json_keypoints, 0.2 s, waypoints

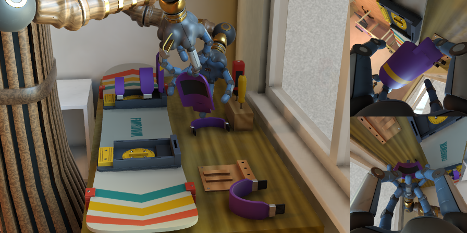R 413 -162 332, 25 43 -87, -30 88 35, 56, tips 0 -38 179, 38 0 179, 0 38 179, -38 0 179. L 447 -105 215, -43 -76 -49, 25 43 -87, 180, tips 0 95 178, 90 0 180, 1 -105 179, -89 0 181. Base. Camera 233 -1559 743, 9 92 -38, 99 -10 -1
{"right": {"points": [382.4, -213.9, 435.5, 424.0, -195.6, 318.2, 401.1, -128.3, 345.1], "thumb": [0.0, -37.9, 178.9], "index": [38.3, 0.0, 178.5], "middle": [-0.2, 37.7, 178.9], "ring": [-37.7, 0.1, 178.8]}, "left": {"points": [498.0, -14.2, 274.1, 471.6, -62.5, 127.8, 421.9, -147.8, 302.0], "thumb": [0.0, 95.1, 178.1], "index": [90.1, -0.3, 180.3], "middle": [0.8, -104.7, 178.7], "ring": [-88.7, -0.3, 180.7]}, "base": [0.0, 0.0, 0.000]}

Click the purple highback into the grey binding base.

{"right": {"points": [382.4, -213.9, 435.6, 424.0, -195.7, 318.1, 401.0, -128.2, 345.1], "thumb": [0.0, -38.2, 179.0], "index": [38.4, 0.0, 178.5], "middle": [-0.2, 37.3, 179.0], "ring": [-37.6, 0.1, 178.8]}, "left": {"points": [498.1, -14.0, 274.1, 469.8, -65.4, 134.3, 424.0, -144.4, 295.2], "thumb": [0.0, 89.7, 179.0], "index": [94.2, -0.3, 179.7], "middle": [0.3, -97.8, 181.2], "ring": [-92.4, -0.3, 179.9]}, "base": [0.0, 0.2, 0.000]}
